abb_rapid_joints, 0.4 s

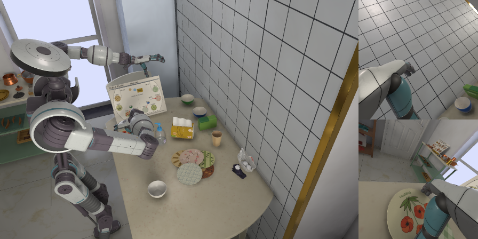R joints 64 -1 -98 82 87 -56 -60, 333 329 7, -1 2 -100, -72 69 2, 119, tips 24 -34 141, 30 147 143, 7 146 144. L joints 137 92 -144 101 30 9 54, 675 556 382, 63 -21 -75, -71 23 -67, 119, tips 21 31 142, 30 -147 142, 6 -147 143. Torso joints 555. Base. Camera 229 -1295 1441, 24 73 -64, 94 -35 -4
T_ROB_R: MoveAbsJ [63.9,-1.0,-98.5,81.9,87.4,-55.6,-60.3], vmax, fine, tool0;
T_ROB_R: g_MoveTo 119.0;
T_ROB_R: Set_thumb [24.2,-33.8,140.9];
T_ROB_R: Set_index [29.6,146.8,142.5];
T_ROB_R: Set_middle [6.5,145.7,143.6];
T_ROB_L: MoveAbsJ [136.9,91.9,-143.8,101.2,30.4,8.9,53.5], vmax, fine, tool0;
T_ROB_L: g_MoveTo 119.0;
T_ROB_L: Set_thumb [21.2,30.9,141.6];
T_ROB_L: Set_index [29.8,-146.6,142.3];
T_ROB_L: Set_middle [5.9,-147.2,143.2];
Set_torso [554.8];
Set_base [0.0,0.0,0.0];

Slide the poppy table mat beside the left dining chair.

T_ROB_R: MoveAbsJ [62.5,-13.9,-97.3,65.1,93.1,-64.6,-76.9], vmax, fine, tool0;
T_ROB_R: Set_thumb [21.1,-29.9,142.6];
T_ROB_R: Set_index [30.0,143.5,143.6];
T_ROB_R: Set_middle [6.1,145.1,144.4];
T_ROB_L: MoveAbsJ [136.9,91.9,-143.8,101.1,30.5,9.0,53.5], vmax, fine, tool0;
T_ROB_L: Set_thumb [21.1,31.7,141.0];
T_ROB_L: Set_index [29.8,-146.8,142.2];
T_ROB_L: Set_middle [6.0,-147.4,143.1];
Set_base [0.1,0.0,0.0];
